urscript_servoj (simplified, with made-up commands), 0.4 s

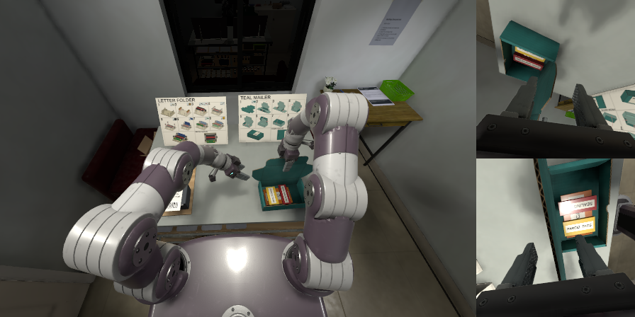R joints 7 39 4 101 1 37 -102, 477 -235 211, -2 1 -100, -100 -8 1, 60. L joints -14 9 82 51 66 40 -110, 455 -45 176, 12 -64 -76, 95 29 -10, 56. Torso joints 844. Base. Camera 17 -3 862, 60 -2 -80, -4 -100 0
right: servoj([0.1162, 0.6859, 0.0626, 1.7620, 0.0207, 0.6468, -1.7805])
right: rq_move(92)
left: servoj([-0.2453, 0.1513, 1.4324, 0.8860, 1.1521, 0.6996, -1.9232])
left: rq_move(103)
set_torso([0.844])
set_base([0.000, 0.000, 0.0000])

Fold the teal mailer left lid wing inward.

right: servoj([-0.0511, 0.6795, 0.0706, 1.7955, -0.0129, 0.6092, -1.5840])
left: servoj([-0.1813, 0.4865, 1.2762, 0.6218, 1.1061, 0.8900, -2.1031])
set_torso([0.847])
set_base([0.000, 0.000, -0.0002])
